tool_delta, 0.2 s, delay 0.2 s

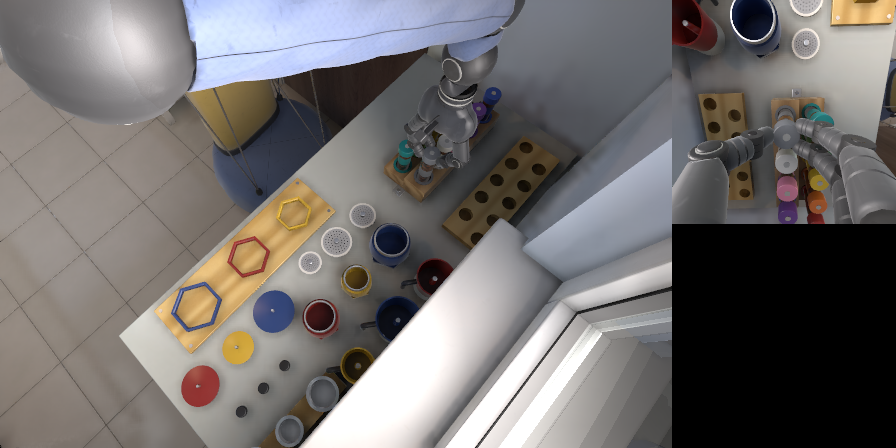R 170 715 420, 0 100 0, -66 0 75, 23, tips 0 -23 175, 15 23 178, -15 22 178. Base. Camera 1655, -4 94 35, 100 4 0

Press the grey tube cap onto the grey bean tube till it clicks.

R500500508500500500485t500537481i500468486m500468485 B500500500
